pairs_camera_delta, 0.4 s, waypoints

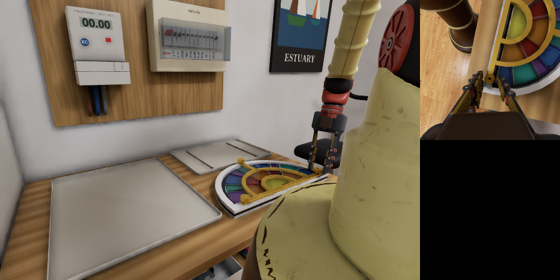R 369 87 746, -17 98 11, -74 -20 64, 34. Base. Camera 361, 0 -96 -30

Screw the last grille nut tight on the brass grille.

position x=-4 y=+4 z=-4 rotation rx=+10.5 ry=+2.9 rz=-9.6 | base forward=+0 left=+0 turn_left=+0.0
